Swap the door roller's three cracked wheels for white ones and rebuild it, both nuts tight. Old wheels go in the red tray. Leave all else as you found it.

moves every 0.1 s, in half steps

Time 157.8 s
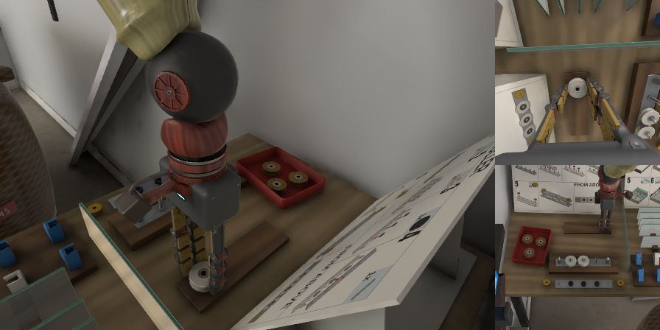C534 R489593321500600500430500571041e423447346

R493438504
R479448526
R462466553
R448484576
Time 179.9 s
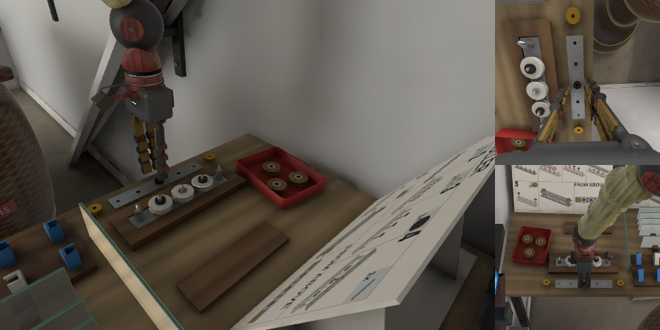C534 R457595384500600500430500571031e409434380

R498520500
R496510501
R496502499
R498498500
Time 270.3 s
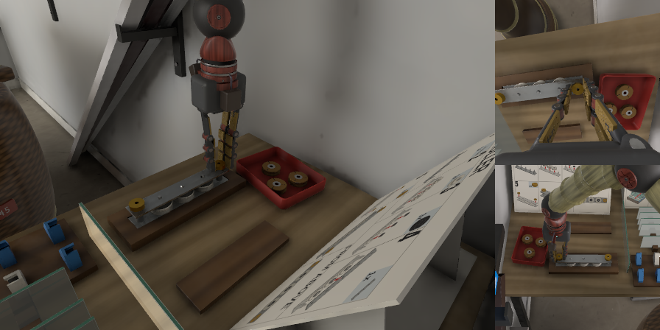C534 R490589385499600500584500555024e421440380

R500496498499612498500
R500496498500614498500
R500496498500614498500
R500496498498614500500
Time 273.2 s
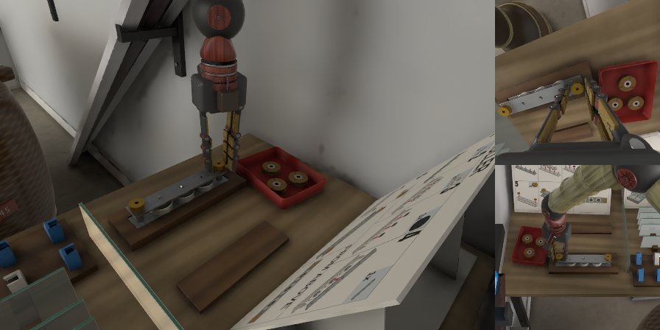C534 R490589385500600500583500556033e421440380

R496496499502386500500
R497496497500386500500
R498496500500386500500
R498496500500388500500
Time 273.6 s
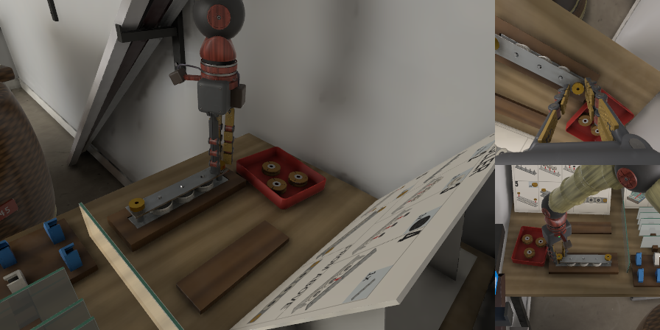C534 R490589385500600500514500599033e421440380

R498496500500388500500
R498496500500386498500
R498496500502386500500
R496498499500388500500
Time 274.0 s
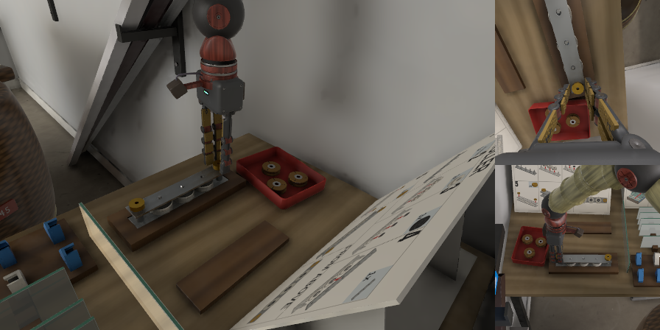C534 R490589385500600500436500577033e421440380

R496498499500388500500
R496496499500386500500
R498496500500386500500
R498496500502386500500
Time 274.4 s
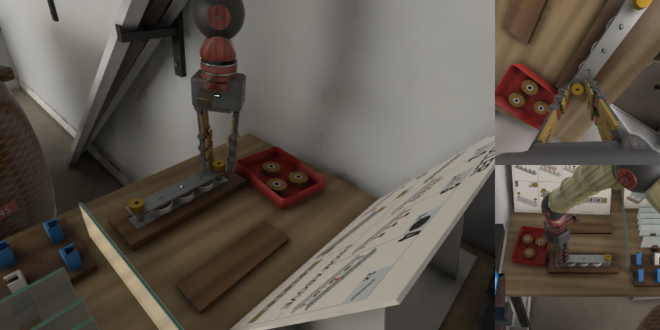C534 R490589385500600500400500505033e421440380

R498496500502386500500
R499496498500388498500
R499496498500388498500
R496496499500386500500
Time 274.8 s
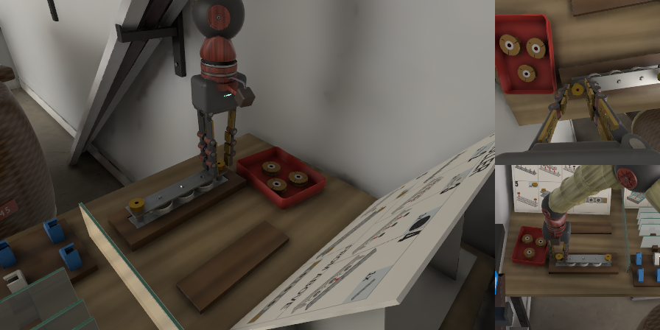C534 R490589385500600500429500430033e421440380

R496496499500386500500
R498496500500412500500
R498496500500456500500
hold
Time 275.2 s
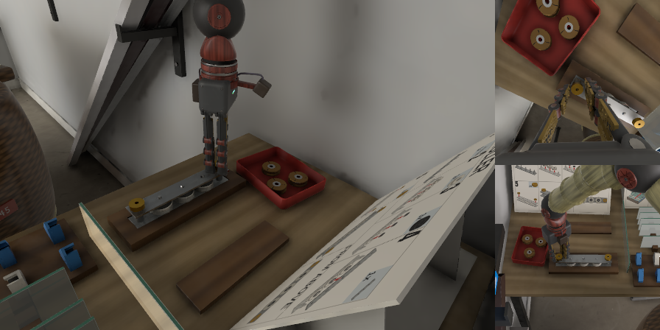C534 R490589385500600500482500402033e421440380

hold
R496496499500500500481
hold
hold
hold
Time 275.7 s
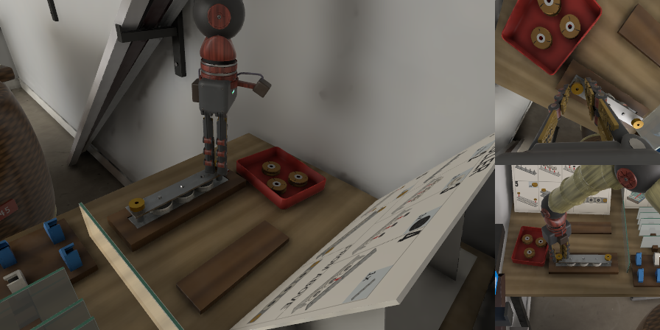C534 R490589385500600500482500402033e421440380

hold
hold
hold
hold
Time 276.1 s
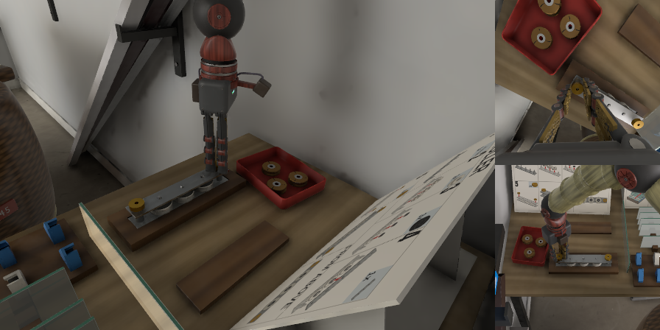C534 R490589385500600500482500402024e421440380

hold
hold
R498498500500524500500
R498498500500566500500
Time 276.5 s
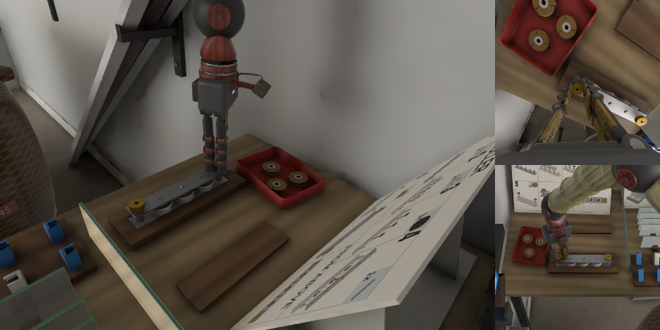C534 R490589385500600500470500405024e421440380

R498498500500596498500
R498498500500604498500
R498498500500606500500
R498498500500606500500
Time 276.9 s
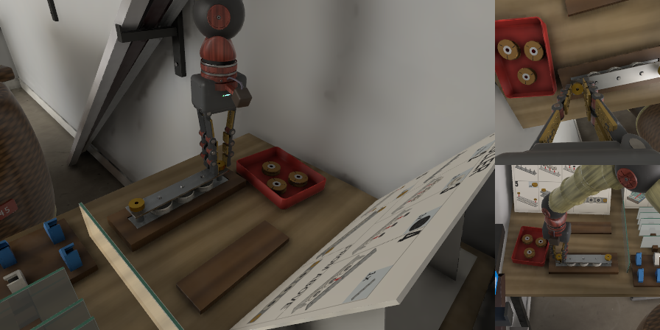C534 R490589385500600500412500452024e421440380

R498498500500606500500
R498498500500606500500
R498498500500606500500
R498498500500606500500
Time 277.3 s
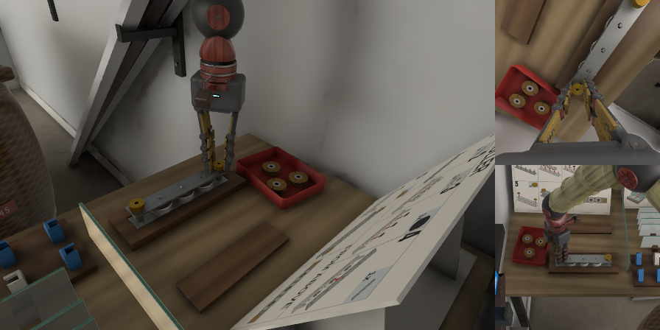C534 R490589385500600500404500527024e421440380

R498498500498606500500
R498498500498608500500
R500498500500608500500
R500498498500606500500
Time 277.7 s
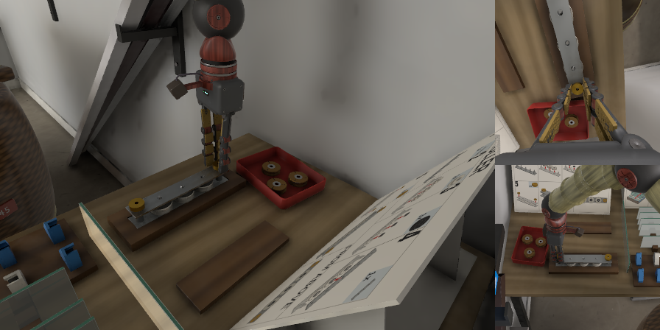C534 R490589385500600500451500587024e421440380

R499498498500606500500
R499498498500606500500
R499498498498606500500
R499498498498606500500
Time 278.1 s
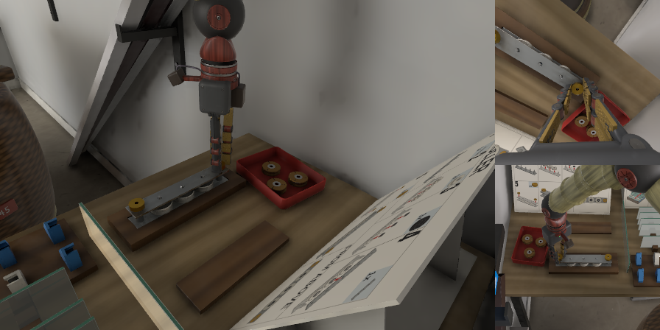C534 R490589385500600500526500597024e422440380

R499498498498606500500
R499498498498606500500
R499498498498606500500
R499498498498608500500
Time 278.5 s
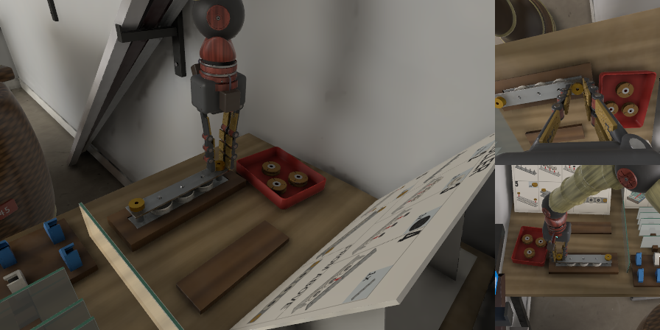C534 R490589385500600501586500551024e421440380

R499498498498608500500
R499498498498606500500
R499498498498584500500
R499498498498544500500
